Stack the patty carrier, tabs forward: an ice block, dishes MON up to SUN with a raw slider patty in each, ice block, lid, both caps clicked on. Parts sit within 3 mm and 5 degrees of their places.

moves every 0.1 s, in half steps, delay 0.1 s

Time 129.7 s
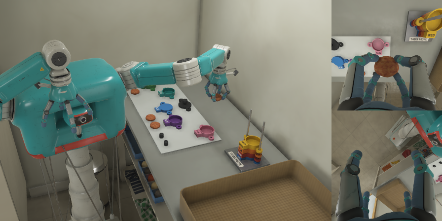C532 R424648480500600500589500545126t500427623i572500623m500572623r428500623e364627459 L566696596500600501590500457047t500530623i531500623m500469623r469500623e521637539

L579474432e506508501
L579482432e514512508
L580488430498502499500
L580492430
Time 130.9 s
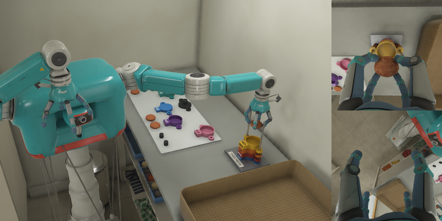C532 R424648480500600500589500545126t500427623i572500623m500572623r428500623e364627459 L603714564500600500590500456047t500530623i531500623m500469623r469500623e532655546

L499580502
L498554503
L499526502
L499508502
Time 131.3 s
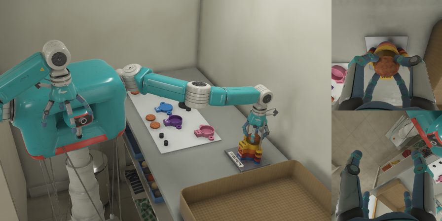C532 R424648480500600500589500545126t500427623i572500623m500572623r428500623e364628459 L603729564500600500590500456047t500530623i531500623m500469623r469500623e533664546

L499500502
L499498502
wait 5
L498496503
hold
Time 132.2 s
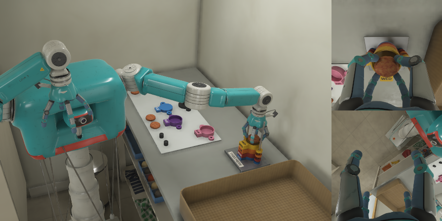C532 R424648480500600500589500545126t500427623i572500623m500572623r428500623e364628459 L603730564500600500590500456047t500530623i531500623m500469623r469500623e533665546

hold
hold
L499502502
L498506503t500497499i495501499m501506498r504501499
Lt500499500i498500500m500502500r501500500
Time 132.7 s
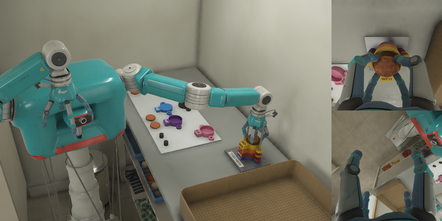C532 R424648480500600500589500545126t500427623i572500623m500572623r428500623e364628459 L602731565500600500590500456047t500530623i531500623m500469623r469500623e533665546

Lt500501500i501500500m500499500r499500500
Lt500502500i502500500m500498500r498500500
Lt500503500i503500500m500497500r497500500
Lt500504500i504500500m500496500r496500500
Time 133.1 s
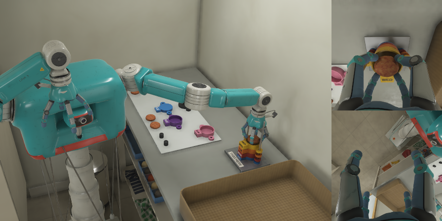C532 R424648480500600500589500545126t500427623i572500623m500572623r428500623e364628459 L602731565500600500590500456052t500532623i534500623m500467623r467500623e533666546

Li502500500
Lt500503500i502500500
hold
Lr499500500
hold
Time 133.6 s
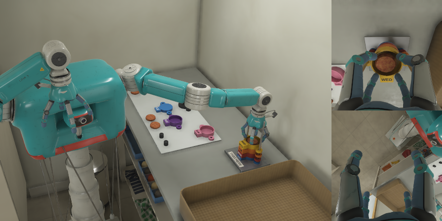C532 R424648480500600500589500545126t500427623i572500623m500572623r428500623e364628459 L602731565500600500590500456059t500537623i537500623m500464623r463500623e533666546

hold
Lt500495500i495500500m500505500r505500500
L499496502
Lt500495500i495500500m500505500r505500500
Lt500495500i495500500m500505500r505500500
Lt500499500i498500500m500502500r502500500
Lt500495499i493500498m500507498r507500498
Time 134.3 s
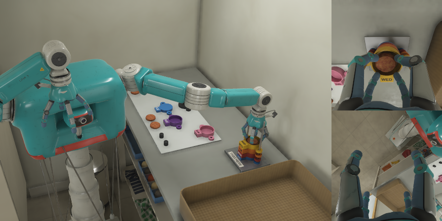C532 R424648480500600500589500545126t500427623i572500623m500572623r428500623e364628459 L602731565500600500590500456046t500530623i530500623m500470623r470500623e533666546

Lt500499500i498500500m500502500r502500500
Lt500496499i494500498m500506498r506500498
L499498502t500499500i499500500m500501500r501500500
L499504502t500501501i501500501m500498501r498500501
L499512502t500501501r497500502
L497512501m500498501r498500501
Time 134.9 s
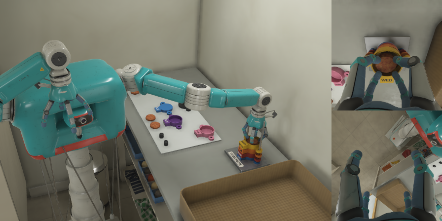C532 R424648480500600500589500545126t500427623i572500623m500572623r428500623e364628459 L602733565500600500590500456041t500528623i527500623m500473623r473500623e533667546

L499506502
L499502502
hold
Lt500496500i496500500r504500500
Lt500495500i495500500r505500500
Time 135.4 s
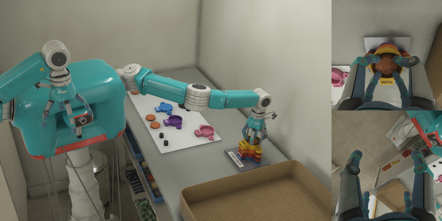C532 R424648480500600500589500545126t500427623i572500623m500572623r428500623e364628459 L602733565500600500590500456040t500526623i527500623m500473623r473500623e533667546

Lt500499500i498500500m500501500r502500500
Lt500497498i494500497m500507498r506500497
hold
hold
Lm500504499
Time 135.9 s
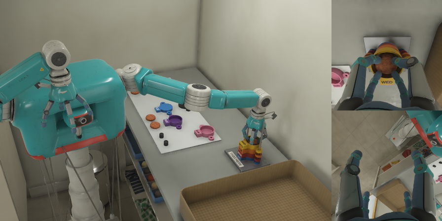C532 R424648480500600500589500545126t500427623i572500623m500572623r428500623e364628459 L602733565500600500590500456034t500522622i525500622m500475622r476500622e533667546

L500502500r504500499
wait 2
L502500501
L502494501
L500486500i496500499
